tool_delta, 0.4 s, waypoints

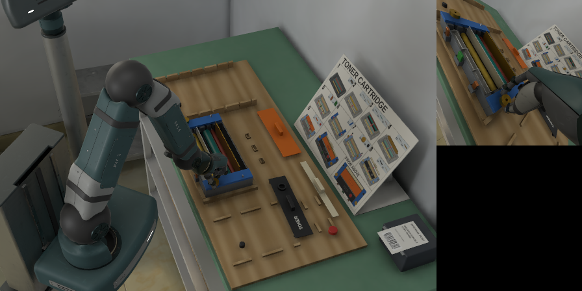R -15 1306 1157, 0 100 2, 71 -1 70, 2, tips 2 35 124, 27 59 125, 6 45 71. Base. Camera 1386, 0 71 71, 100 0 0

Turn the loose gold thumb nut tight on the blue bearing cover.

R500500500500500500498t516512495i492489494m500500500
